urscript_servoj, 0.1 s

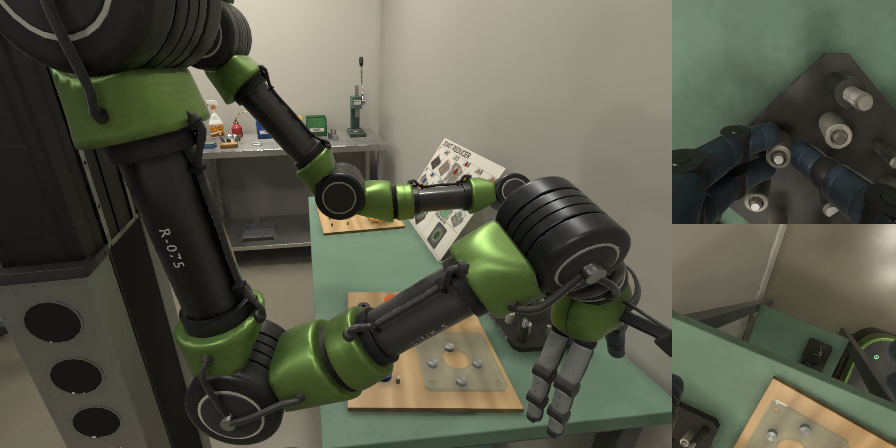R joints 14 1 127 23 -84 149, 515 -281 171, 17 -2 -98, -91 -38 -15, 126, tips 0 -75 146, 12 74 147, -12 74 147. L joints -13 32 64 26 -66 134, 683 39 41, 0 3 -100, 59 -81 -2, 6, tips 0 12 146, 12 -11 147, -12 -12 146. Torso joints 691. Base. Camera 191 -540 515, 13 90 -41, 99 -16 -3
servoj([0.2414, 0.0236, 2.2179, 0.4011, -1.4728, 2.6060]) # right
rq_move(0) # right
set_thumb([0.000, -0.075, 0.146]) # right
set_index([0.012, 0.074, 0.147]) # right
set_middle([-0.012, 0.074, 0.147]) # right
servoj([-0.2292, 0.5502, 1.1133, 0.4541, -1.1432, 2.3451]) # left
rq_move(243) # left
set_thumb([0.000, 0.012, 0.146]) # left
set_index([0.012, -0.011, 0.147]) # left
set_middle([-0.012, -0.012, 0.146]) # left
set_torso([0.691])
set_base([0.000, 0.000, 0.0000])

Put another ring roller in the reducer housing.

servoj([-0.2298, 0.5511, 1.1096, 0.4540, -1.1406, 2.3444]) # left
rq_move(255) # left
set_thumb([0.000, 0.007, 0.145]) # left
set_index([0.012, -0.007, 0.145]) # left
set_middle([-0.012, -0.007, 0.144]) # left
set_base([0.000, 0.000, -0.0004])
